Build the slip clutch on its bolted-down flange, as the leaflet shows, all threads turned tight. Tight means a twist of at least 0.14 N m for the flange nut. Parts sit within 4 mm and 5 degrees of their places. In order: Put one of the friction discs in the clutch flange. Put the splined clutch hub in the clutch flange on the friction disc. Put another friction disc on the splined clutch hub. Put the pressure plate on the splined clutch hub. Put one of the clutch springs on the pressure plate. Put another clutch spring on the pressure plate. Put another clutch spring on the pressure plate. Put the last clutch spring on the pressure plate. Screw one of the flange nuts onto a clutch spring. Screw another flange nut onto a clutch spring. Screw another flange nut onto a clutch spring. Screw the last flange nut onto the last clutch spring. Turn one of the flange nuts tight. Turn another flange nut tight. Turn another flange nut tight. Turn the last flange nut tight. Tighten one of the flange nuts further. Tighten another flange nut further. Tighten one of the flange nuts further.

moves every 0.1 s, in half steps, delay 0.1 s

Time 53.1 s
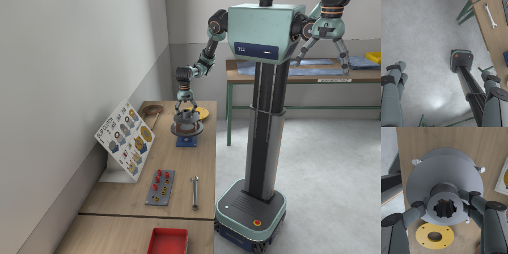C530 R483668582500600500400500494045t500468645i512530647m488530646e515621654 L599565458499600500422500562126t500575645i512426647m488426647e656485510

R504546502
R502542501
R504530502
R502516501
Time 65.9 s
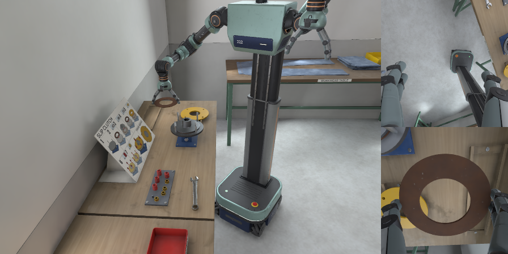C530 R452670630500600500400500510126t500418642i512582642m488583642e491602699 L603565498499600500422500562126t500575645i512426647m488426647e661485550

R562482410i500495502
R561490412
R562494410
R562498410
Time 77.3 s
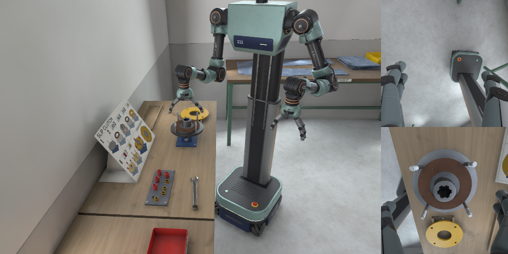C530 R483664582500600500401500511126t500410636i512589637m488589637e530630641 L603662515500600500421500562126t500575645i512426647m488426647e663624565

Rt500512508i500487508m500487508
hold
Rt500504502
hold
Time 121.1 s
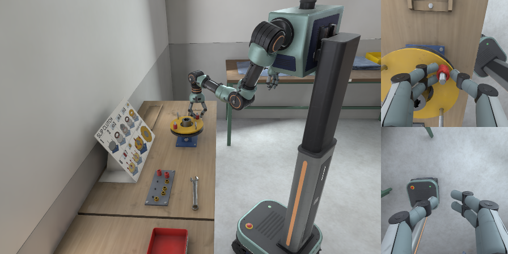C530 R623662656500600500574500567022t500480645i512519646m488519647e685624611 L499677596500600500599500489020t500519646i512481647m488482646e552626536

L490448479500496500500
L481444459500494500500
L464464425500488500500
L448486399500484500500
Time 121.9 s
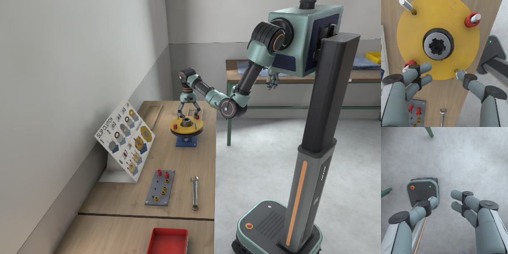C530 R623662656500600500574500567022t500480645i512519646m488519647e685624611 L486666569499600500600501504043t500531646i512470647m488471646e538627511

L443506388500482500500
L445514388500482500500
L447524389500482500500
L447534394500484500500
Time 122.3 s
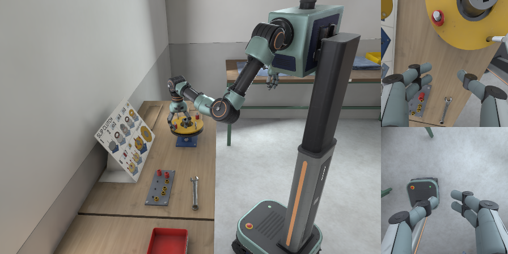C530 R623662656500600500574500567022t500480645i512519646m488519647e685624611 L473668545499600500599501517043t500531646i512470647m488471646e526617485

L448544395500484500500
L449548397500484500500
L449550397500484500500
L449550397502484501500
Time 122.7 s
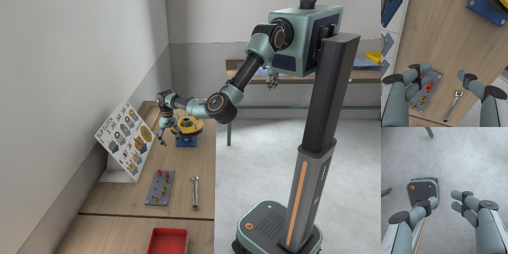C530 R623662656500600500574500567022t500480645i512519646m488519647e685624611 L462677523500600500596500529043t500531646i512470647m488471646e521606471

L455548405501486503500
L462542417499488502500
L476534447499492502500
L489528474499494502500
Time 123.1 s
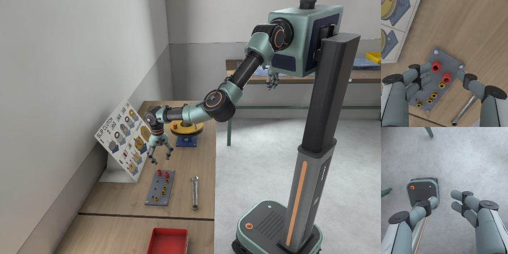C530 R623662656500600500574500567022t500480645i512519646m488519647e685624611 L452688503500600500592500539043t500531646i512470647m488471646e519602469

L498516490
hold
hold
hold
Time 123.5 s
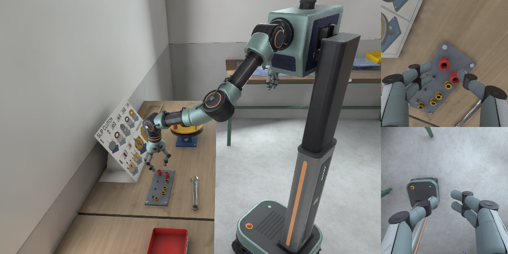C530 R623662656500600500574500567022t500480645i512519646m488519647e685624611 L450692499500600500591500541043t500531646i512470647m488471646e519604471

hold
hold
hold
L503496504
hold
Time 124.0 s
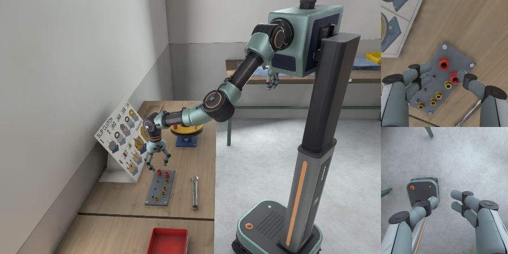C530 R623662656500600500574500567022t500480645i512519646m488519647e685624611 L450692499499600500591501541043t500531646i512470647m488471646e519604471

hold
hold
L501516498t500494500i500505500m500504500
L501534498501500498500
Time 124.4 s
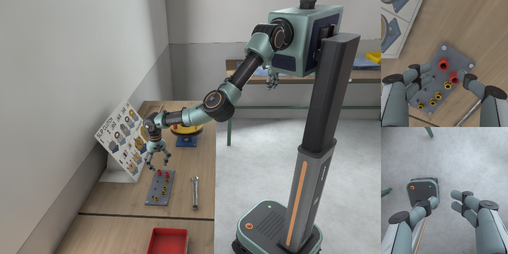C530 R623662656500600500574500567022t500480645i512519646m488519647e685624611 L450692499499600500591501541043t500531646i512470647m488471646e519604471

L502540501t500494500i500505500m500504500
L502536501t500494500i500505500m500504501
L503522499t500494500i500505500m500504501
Lt500494500i500505500m500505500
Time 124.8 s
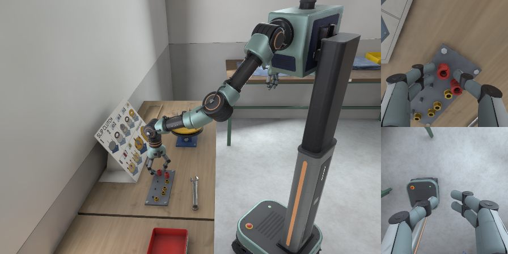C530 R623662656500600500574500567022t500480645i512519646m488519647e685624611 L450700499501600500591499541030t500523646i512476647m488476647e519608478

L503498499t500494500i500505500m500506500
L503498499t500494500i500505500m500506500
Lt500494500i500505500m500505500
Lt500499500i500501500m500506500
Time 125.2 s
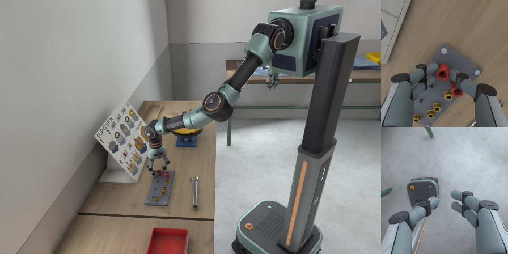C530 R623662656500600500574500567022t500480645i512519646m488519647e685624611 L450701499500600500591500541017t500516646i512481647m488482647e519608478

Lm500506500
L503496499t500496498i500503499m500502499
L503482499t500490496i500506498m500504498
L503462499t500489496i500507498
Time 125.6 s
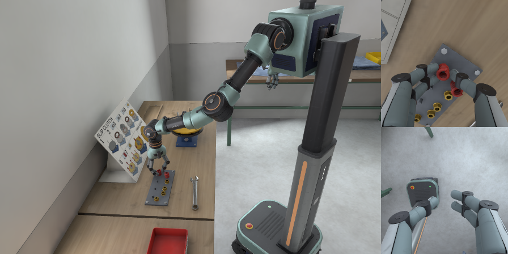C530 R623662656500600500574500567022t500480645i512519646m488519647e685624611 L450700499500600500591500541015t500516646i512482647m488485647e519608478

L508438511t500490496i500508497m500506497
L519422523i500509497m500507497
L536426548
L550436569t500489496i500510497m500508497
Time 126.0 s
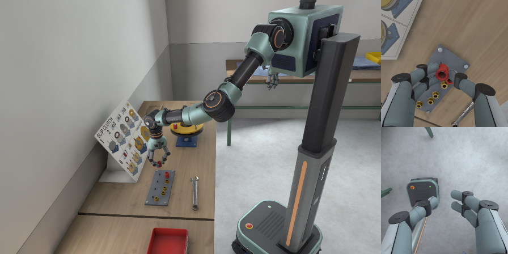C530 R623662656500600500574500567022t500480645i512519646m488519647e685624611 L452687503500600500591500541013t500514645i512482647m488485646e519603470

L556446578t500488495i500511496
L560448580t500487495i500512496m500510497
L558450579
L560450580
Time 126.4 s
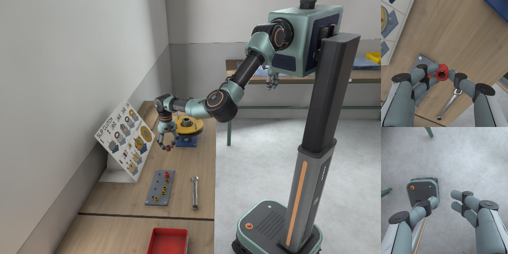C530 R623662656500600500574500567022t500480645i512519646m488519647e685624611 L464676519500600500591500541013t500514645i512482647m488485646e521601466

L559452582
L559454582
L563460584
L561470583
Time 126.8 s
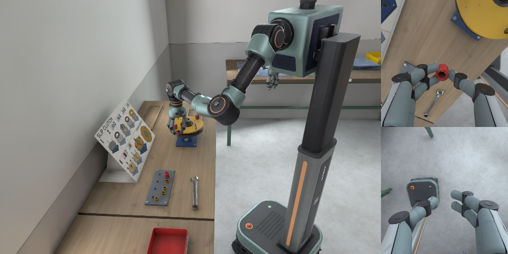C530 R623662656500600500574500567022t500480645i512519646m488519647e685624611 L476666537500600500591500541013t500514645i512482647m488485647e524609472

L563480587
L564486589
L561492583t500491496i500508497m500506497
L555496573
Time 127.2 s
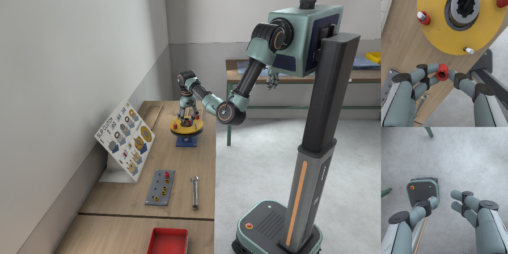C530 R623662656500600500574500567022t500480645i512519646m488519647e685624611 L489663556500600500591500541013t500514645i512482647m488485647e533623491

L542500553
L527502534t500491497
L513502514
L504500502
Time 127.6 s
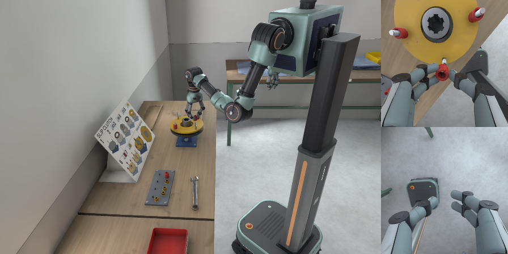C530 R623662656500600500574500567022t500480645i512519646m488519647e685624611 L497663567500600500591500541013t500514645i512482647m488485646e544629507

hold
hold
hold
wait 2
L502500496
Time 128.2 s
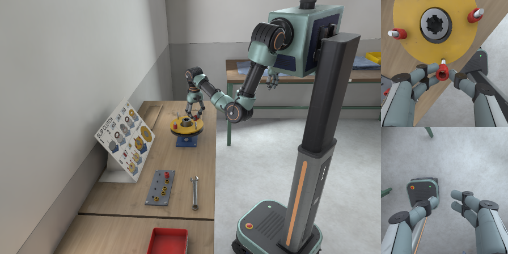C530 R623662656500600500574500567022t500480645i512519646m488519647e685624611 L497663567500600500591500541013t500514646i512482646m488485646e545629507

hold
hold
hold
L501506503
L500512504
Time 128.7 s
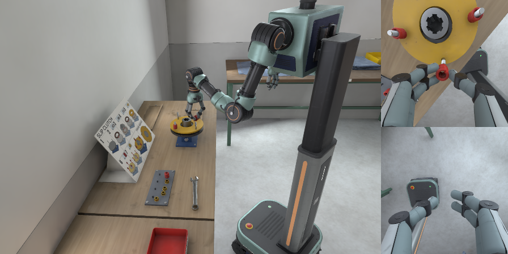C530 R623662656500600500574500567022t500480645i512519646m488519647e685624611 L497663566500600500591500541013t500514646i512482646m488485646e545629507

L501518503
L503522499
L502534496
L502544496
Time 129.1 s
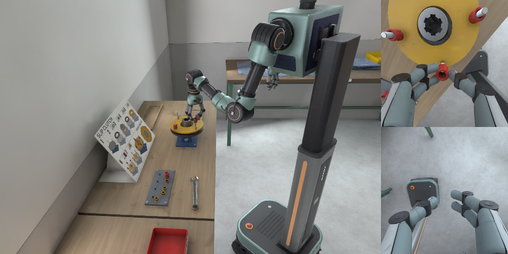C530 R623662656500600500574500567022t500480645i512519646m488519647e685624611 L497667567500600500591500541013t500514646i512482646m488485646e546630508

L501542498
L501532498
L501516498
hold
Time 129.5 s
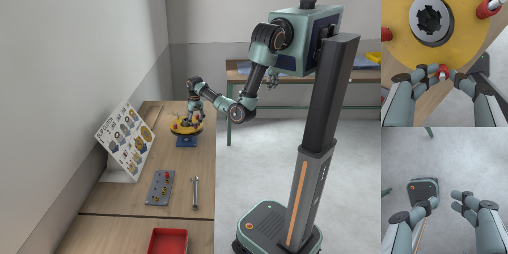C530 R623662656500600500574500567022t500480645i512519646m488519647e685624611 L497676567500600500591500541013t500514646i512482646m488485646e548630507

hold
L501498498500502500500t500493497i500506498m500505499
Lt500498499i500502499m500502499
L501498498500502500500t500501500i500499500m500499500
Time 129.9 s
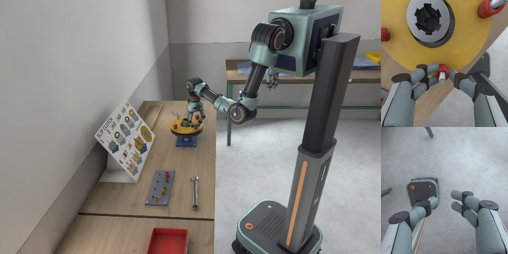C530 R623662656500600500574500567022t500480645i512519646m488519647e685624611 L497677567500600500591500541014t500514646i512482646m488485646e549630507

Lt500502500i500498500m500498500
Lt500503500i500497500m500497500
L501496498t500504500i500496500m500496500
L501482498t500514500i500489500m500488500
